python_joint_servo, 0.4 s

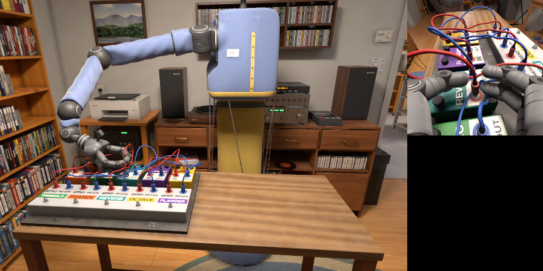R joints 66 72 -95 82 -37 56 123, 684 -479 104, 8 90 -44, 99 -12 -7, 19, tips 0 -22 158, 15 20 160, -15 21 161. Torso joints 814. Base. Camera 1542 -36 537, -94 -13 -33, -13 99 -1
arm.servo_j([1.150, 1.253, -1.652, 1.439, -0.645, 0.984, 2.140])
arm.gripper.move(0.019)
arm.move_thumb(0.000, -0.022, 0.158)
arm.move_index(0.015, 0.020, 0.160)
arm.move_middle(-0.015, 0.021, 0.161)
torso.move(0.814)
base.move(0.000, 0.000, 0.000)

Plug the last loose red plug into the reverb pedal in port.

arm.servo_j([1.112, 1.273, -1.624, 1.460, -0.572, 0.974, 2.131])
arm.move_thumb(0.000, -0.022, 0.159)
arm.move_middle(-0.015, 0.020, 0.161)
base.move(0.000, 0.000, -0.001)
